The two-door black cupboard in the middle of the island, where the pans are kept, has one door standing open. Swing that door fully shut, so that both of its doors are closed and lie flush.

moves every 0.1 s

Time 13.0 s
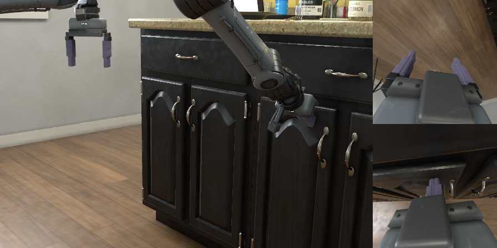C513 R586570564556557559572500431000e503485479 L429534578500600500598500481094e360491520

hold
R492496492
R483492483500500500540
R474490472500500500540
R469487468500500500540
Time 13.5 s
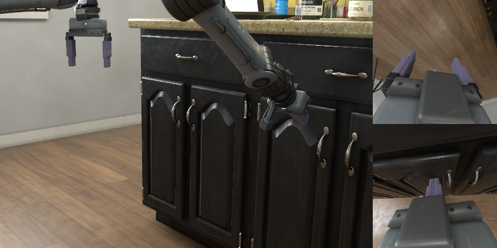C513 R577566555556558559572500431000e498486467 L429534578500600500598500481094e360492520

R468486468500500500540
R471487471501500500540
R478489478501500500540
R485493485500500500540
R493496493500500499540
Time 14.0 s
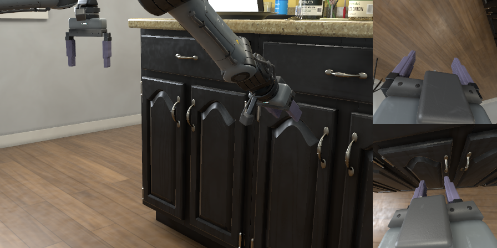C513 R564560543556558559572500431054e487484448 L429534578500600500598500481094e360491520

R498499498500500499540
R500500500500500500533
hold
hold
hold
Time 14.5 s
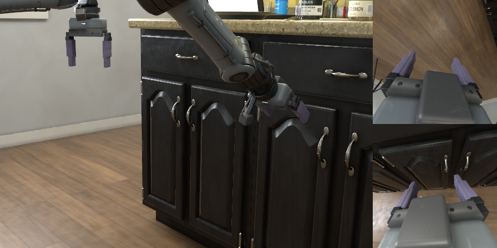C513 R564560543557558559572500431094e487484447 L429534578500600500598500481094e360492520

hold
hold
hold
hold
hold
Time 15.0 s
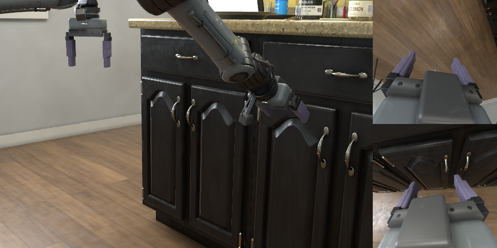C513 R564560543557558559572500431094e487484447 L429534578500600500598500481094e360492520

done
